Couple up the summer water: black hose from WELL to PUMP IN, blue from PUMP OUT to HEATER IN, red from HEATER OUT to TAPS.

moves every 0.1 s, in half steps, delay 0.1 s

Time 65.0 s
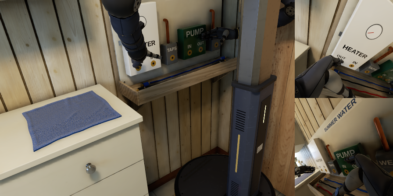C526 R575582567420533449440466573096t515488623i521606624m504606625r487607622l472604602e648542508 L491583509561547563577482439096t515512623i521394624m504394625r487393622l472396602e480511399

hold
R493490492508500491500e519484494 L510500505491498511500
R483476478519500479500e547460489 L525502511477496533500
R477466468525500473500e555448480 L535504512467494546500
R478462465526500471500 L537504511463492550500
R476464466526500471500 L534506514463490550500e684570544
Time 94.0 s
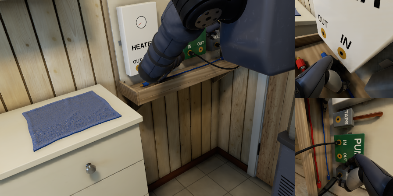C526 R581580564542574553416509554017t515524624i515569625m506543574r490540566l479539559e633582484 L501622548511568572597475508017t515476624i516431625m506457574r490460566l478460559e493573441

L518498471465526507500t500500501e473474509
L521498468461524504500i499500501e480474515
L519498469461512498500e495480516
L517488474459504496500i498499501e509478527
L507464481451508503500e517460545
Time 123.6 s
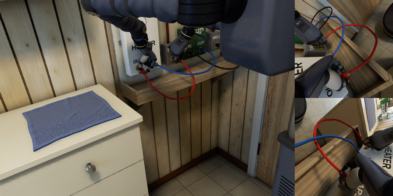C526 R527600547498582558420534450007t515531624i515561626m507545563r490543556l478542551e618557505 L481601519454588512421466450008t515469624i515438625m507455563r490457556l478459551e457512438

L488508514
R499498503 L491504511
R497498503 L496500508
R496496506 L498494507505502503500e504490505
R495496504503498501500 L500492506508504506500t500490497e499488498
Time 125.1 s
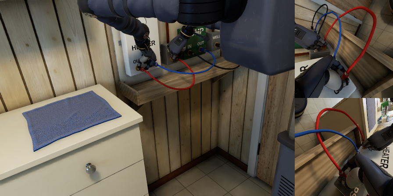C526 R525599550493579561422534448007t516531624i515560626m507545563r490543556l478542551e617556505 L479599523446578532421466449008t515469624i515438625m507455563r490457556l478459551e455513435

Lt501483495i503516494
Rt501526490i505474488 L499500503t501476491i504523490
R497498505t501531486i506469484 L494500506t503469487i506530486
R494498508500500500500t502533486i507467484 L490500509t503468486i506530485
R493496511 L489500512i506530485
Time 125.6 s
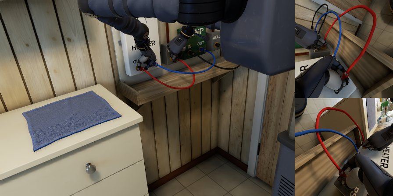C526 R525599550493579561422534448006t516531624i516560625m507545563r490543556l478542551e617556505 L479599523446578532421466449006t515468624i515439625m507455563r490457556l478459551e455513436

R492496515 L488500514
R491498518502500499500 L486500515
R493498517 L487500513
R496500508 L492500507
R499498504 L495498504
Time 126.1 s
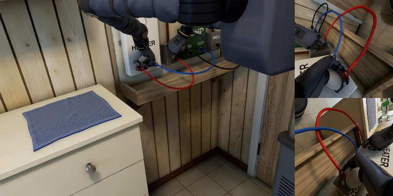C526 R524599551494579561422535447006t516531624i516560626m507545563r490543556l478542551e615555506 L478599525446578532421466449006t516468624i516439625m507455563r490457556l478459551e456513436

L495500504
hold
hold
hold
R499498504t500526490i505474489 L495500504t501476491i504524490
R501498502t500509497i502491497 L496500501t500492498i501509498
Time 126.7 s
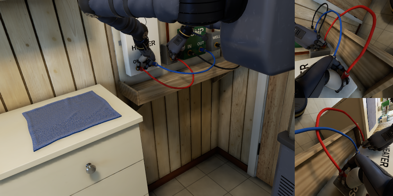C526 R524599551494579561422535447006t516531624i516560626m507545563r490543556l478542551e615555506 L478599525446578532421466449006t516468624i516439625m507455563r490457556l478459551e455513436

R502498499t500499500i500501500 L497500499t500501500i501499500
R504500499503498501500t501498500i500502500 L499500496503500501500t500502500i501498500
R506504494516494510500t500497500i499502500 L501504489514506510500t500503500i500497500
R509506489530490520500t500496500i499503500 L507508483527512519500
R510508486535488524500i499505499m500498503r500498503l500498504 L514510479535516522500e468576441
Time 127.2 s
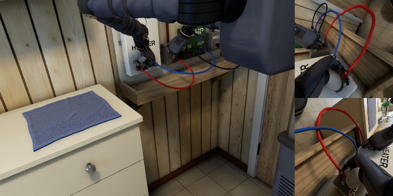C526 R524599551490575565422535448011t516528624i515563626m507545563r490543556l478542551e619557505 L478599524444575536421466449010t516470624i516435625m507455563r490457556l478459551e454514434

R510510486540486527500t499499500i500503499m500499503l500499503 L514510479542520526500t500502500m500501503r500501502l500501501e471614423
R510512486546482531500t499502500i500499500m500499508r500498507l501498506 L510510478547522529500t499500500i499500500m500501508r500503505l501502506e480622412
R507508489537486524500t499506500i500496500m500500509r500499508l501499506 L505506482537516524500i500504500m499501511r500503510l501502509e493590433
R506506494518494511500i500495500 Le500544466
Rt500505500i501494500 L500500500506502504500i500505500
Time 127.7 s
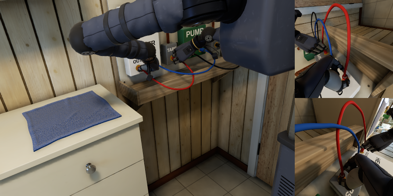C526 R526600548466543584421535450011t515528624i515565626m507543570r490541563l479539557e635567498 L481600520440544567420466450012t515472624i515435625m507457570r490460561l479461556e449538417

Rt500500499i500499500 Lt500496499i500503499m500500501r500500501
Rt500505499i501495499r500500499 L500502500t501491498i501507498m500500498r500499498l500500498
Rt500502500i500499500r500499500 Lt500496500i500501500m500500501r501500500l500500499
Rt500504500i501495499r500500499 Lt500498501i499497501m500500501r500500501l501500500
R500498500t500504499i501493498m500500497r500500498l500500498 Lt500502501i499500500m500500501r500500501l500500501
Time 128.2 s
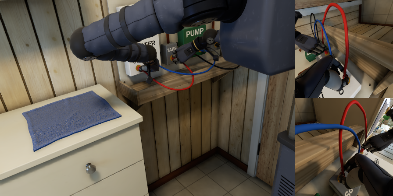C526 R526600548465541584420535450004t515533624i516560625m507544574r490540566l479539559e636568497 L481600520439541568420466450003t515467623i516441625m506456573r490460565l479461559e449540416

Rt500506498i501492497r500500497 Lt500494498i501508497m500500498r500500498l500500499
Rt500505499i501494499m500500497r500500497l501500497 Lt501488496i502514496m500500497r500500497l500500497
R499498503m500500497r500500497 L499498503t500492498i501509498m500500497r500500497
R497494505i501495499m500500497r500500497l501501498 L497496505t500492498i501509498m500500497r500500497l501499497
R495494512t500507498i501493498m500500497r500500497l500500498 L491494511t501491497m500500497r500500497
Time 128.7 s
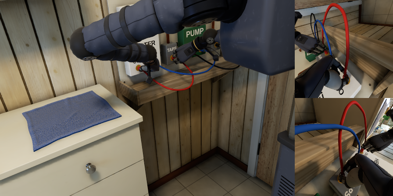C526 R526600548465541584420535450002t516534624i516558625m507544570r490540562l479539556e636568498 L481600520440541568420466450001t515466624i516443625m506456572r490460563l479461557e449540416

R492496521t500509497i501492497m500500497r500500497l500500498 L483494518t501488496i502511496m500500497r500500497l501499498
R488498529t500511497i501491497m500500497l500500498 L476496524t501487496i502512495m500500497r500500497l500500498
R484496537t500512496i501490496m500500497r500501498l500501498 L470496531m500500497l500500498
R484498541t500513496i501488496m500500497r500501498l500501498 L466496532m500500497r500499497l500500498
R485498545i501487496m500501498 L465498534t500487496m500500497l500499498
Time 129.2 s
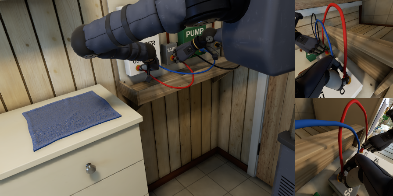C526 R526599549465542584421534450001t517534624i517556625m507544565r490540559l479540553e634566499 L481599521441542569420466451001t516466624i517444624m506456567r490460559l479460553e449539417

Rm500501498r500501499l500501499 L463498535
Rl500501499 Lm500499498r499499499l500499499
R493500532t500514495i502487495r499501499 L475500521
R497500518 L484502509
R502502506 L492502502i502513496m500500499r500499499
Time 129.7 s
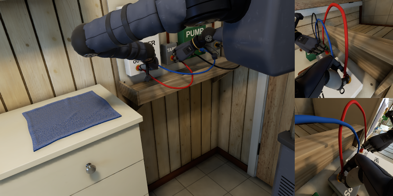C526 R525599550464542583421534449001t517534624i516556625m507545563r490542557l478541551e634565499 L480599522441542569419467451001t518465624i516443624m506455564r490458557l478459551e449538417

R505502496r500501499 L498502494
R506502492 L501502491
hold
hold
Rr500501500 Lr500499500
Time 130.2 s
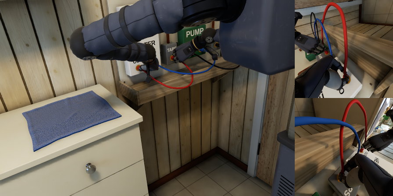C526 R525599550465541584421535450001t516535624i516556625m507545563r490543556l478542551e635567498 L480599521440541569420466450001t516465624i516443625m506455563r490458556l478458551e449540416

R503500497t501511497i502489496m500500501r500500501 Lt500490497i501511496m500500501r500500501
R501500497t500502499i500499499m500499505r500498503l500499501 L499500498t500499499i500501498m500500502r500501502l501502502
R500498500t500493500i499509500m499499509r500498506l501498505 L498500501t499508501i499492500m500501507r500502505l500501504
R501494497t500491500i499512500m499499506r500498508l501498508 L501494497t499510501i499489501m500501510r500502508l501502507
R509472476498502501500t500490500i499512500r500499507 L517472482497498499500t499510501i499489501r500501507
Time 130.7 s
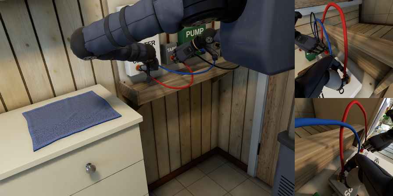C526 R526599550465541584420535450003t515533624i516559625m507544567r490541559l478540553e635567498 L480599521440541568420466450004t515467624i516440625m506456565r490459558l479460553e449540416

R521450453494504500500t500495500i500506500m500500502 L532450462496496495500t500505500i499494500m500500505
R537444444489506499500i500501500 L537444444497492490500i500499500r500500502l500500502e484470478
R547450445487510500500m500500502 L533450433494490489500
R552456445485512500500m500500502 L528456430494488487500
R550460448485512500500m500500502 L525458433494488487500
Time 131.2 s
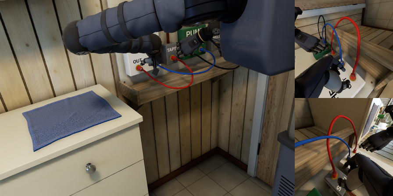C526 R532589539469547583418531452017t515525624i515569625m506544572r490540566l479539559e642567497 L487589510439546564421469447017t515475624i515431626m507457574r490460566l479461559e446534411

R543468457487510500500m500500502 L520466443494490489500
R534474468489508499500 L516476457495492491500
R522484478 L510484472
R511492488496504499500 L506490486499498496500
R505498496 L503496495
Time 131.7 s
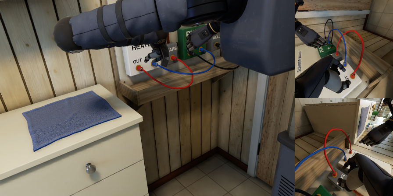C526 R543581528475555580415526455017t515525624i515569625m506543574r490540566l479539559e650566496 L492581496439554557423474442017t515475624i515431626m507457574r490460566l479461560e444531405

hold
R500500500
hold
hold
hold
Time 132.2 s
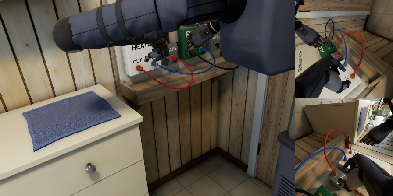C526 R544581527476556580414526456017t515525624i515569625m506543574r490540566l479539559e650566496 L492581495439555557423474442017t515475624i515431626m507457574r490460566l479461560e443531404

hold
hold
hold
hold
hold
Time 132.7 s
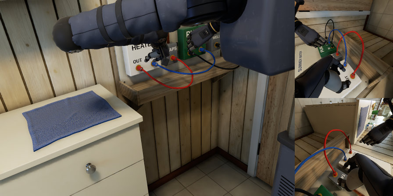C526 R543581527476556580414526456017t515525624i515569625m506543574r490540566l479539559e650566496 L492581495439555557423474442017t515475624i515431626m507457574r490460566l479461560e443531404

done
